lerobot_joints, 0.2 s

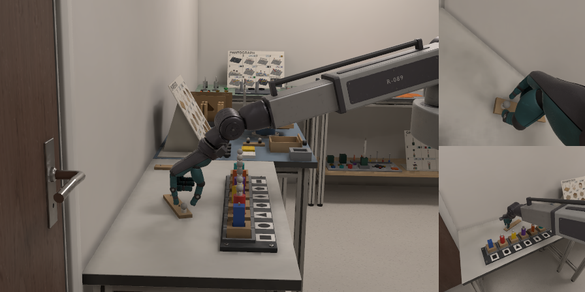R joints -12 74 154 -12 -39 20, 758 144 42, 0 0 -100, 100 -1 0, 11, tips 15 26 122, 15 70 123, 6 36 87, -9 31 78, -18 32 70. Torso joints 693. Base. Camera 626 1568 504, 3 -98 -22, -100 -3 2
{"j1.pos": -12.2, "j2.pos": 74.4, "j3.pos": 154.1, "j4.pos": -12.0, "j5.pos": -38.7, "j6.pos": 19.5, "grip.pos": 12, "thumb_x.pos": 14.9, "thumb_y.pos": 26.4, "thumb_z.pos": 122.1, "index_x.pos": 15.5, "index_y.pos": 69.7, "index_z.pos": 122.8, "middle_x.pos": 6.5, "middle_y.pos": 36.1, "middle_z.pos": 86.7, "ring_x.pos": -8.6, "ring_y.pos": 31.5, "ring_z.pos": 78.2, "little_x.pos": -18.0, "little_y.pos": 31.9, "little_z.pos": 69.7, "t1.pos": 692.8, "forward.pos": 0.0, "left.pos": 0.0, "turn_left.pos": 0.0}

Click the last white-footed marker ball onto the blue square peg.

{"j1.pos": -12.2, "j2.pos": 73.7, "j3.pos": 156.8, "j4.pos": -12.3, "j5.pos": -38.0, "j6.pos": 19.9, "grip.pos": 6, "thumb_x.pos": 15.5, "thumb_y.pos": 31.4, "thumb_z.pos": 122.1, "index_x.pos": 15.5, "index_y.pos": 67.5, "index_z.pos": 122.7, "middle_x.pos": 6.5, "middle_y.pos": 36.1, "middle_z.pos": 86.8, "ring_x.pos": -8.6, "ring_y.pos": 31.3, "ring_z.pos": 77.8, "little_x.pos": -17.7, "little_y.pos": 32.4, "little_z.pos": 69.6, "t1.pos": 692.9, "forward.pos": -0.1, "left.pos": 0.0, "turn_left.pos": 0.0}
